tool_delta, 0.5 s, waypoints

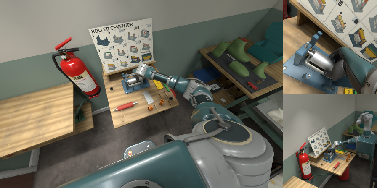R -44 628 518, 1 100 1, -36 0 93, 37, tips 15 20 124, 20 72 125, 4 72 125, -13 73 121, -27 69 109. Base. Head -19 59. Camera 689, 0 86 51, 100 0 0

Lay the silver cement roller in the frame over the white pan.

R500500500500500500507t500497500i500504500m500504500r500504500l500504500 B500500500
